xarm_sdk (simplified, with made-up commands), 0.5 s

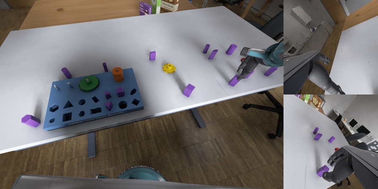R 542 -382 68, 0 0 -100, 88 -48 0, 31, tips 15 24 125, 21 70 125, 4 70 125. L 373 516 222, 0 0 -100, -44 -90 0, 96, tips 15 12 123, 21 -106 124, 4 -106 125. Camera 182 4 427, 55 3 -83, 5 -100 0
right.set_servo_cartesian([541.8, -381.8, 68.4, -179.9, -0.2, 61.5])
right.set_gripper_position(271)
right.move_thumb(15.1, 24.0, 124.5)
right.move_index(21.1, 69.5, 125.4)
right.move_middle(3.9, 69.7, 124.9)
left.set_servo_cartesian([373.3, 516.3, 221.5, -179.9, -0.1, -26.4])
left.set_gripper_position(850)
left.move_thumb(15.2, 12.0, 123.1)
left.move_index(21.2, -105.7, 124.2)
left.move_middle(4.1, -106.2, 125.3)

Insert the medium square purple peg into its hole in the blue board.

right.set_servo_cartesian([542.9, -383.1, 44.6, -180.0, 0.0, 61.1])
right.set_gripper_position(41)
right.move_thumb(15.2, 32.5, 124.6)
right.move_index(21.1, 61.1, 125.5)
right.move_middle(3.9, 61.5, 125.2)
